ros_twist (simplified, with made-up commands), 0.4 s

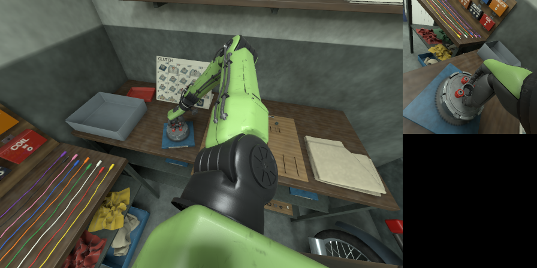R 418 -479 82, 0 0 -100, 84 54 0, 22, tips 15 21 124, 15 72 125, 7 44 65, -10 42 58. Base. Head -66 52. Camera 80 -69 668, 25 -56 -79, -91 -41 0

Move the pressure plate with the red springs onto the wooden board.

twist: {linear: {x: 0.000, y: 0.000, z: 0.000}, angular: {x: 0.00, y: 0.00, z: 0.00}}
gripper: {position: 0.026}
thumb: {thumb_x: 0.001, thumb_y: -0.007, thumb_z: 0.000}
index: {index_x: 0.000, index_y: 0.009, index_z: 0.001}
middle: {middle_x: 0.000, middle_y: -0.001, middle_z: 0.014}
ring: {ring_x: 0.000, ring_y: -0.004, ring_z: 0.013}
cmd_vel: {linear: {x: 0.000, y: 0.000}, angular: {z: 0.000}}
head: {pan: 0.00, tilt: 0.00}
